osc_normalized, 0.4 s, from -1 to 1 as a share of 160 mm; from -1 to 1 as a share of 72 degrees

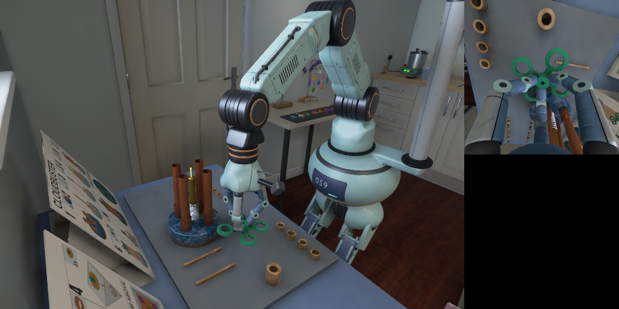R 571 125 105, 3 7 -100, 93 -37 1, 17, tips 0 -17 146, 18 11 146, -10 5 145. Base. Camera 896 515 509, -54 -72 -43, -80 60 1

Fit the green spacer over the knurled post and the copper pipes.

[0.068, -0.201, 0.579, 0.007, 0.002, -0.153, 0.98, 0.000, 0.019, -0.011, -0.017, -0.010, -0.012, 0.015, -0.013, -0.011, 0.000, 0.000, 0.000]
